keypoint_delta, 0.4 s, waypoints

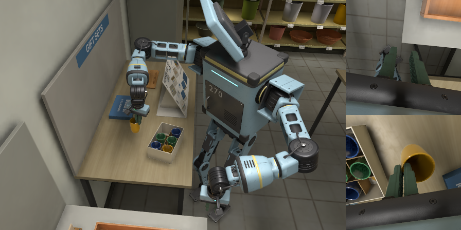R -170 988 1033, -5 100 1, -94 -5 34, 5. L 179 1005 537, 0 100 0, -98 0 21, 24. Base. Camera 1162, 1 67 74, 100 -2 0

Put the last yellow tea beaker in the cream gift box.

R608492512493500499514501514 L500500500 B500500500
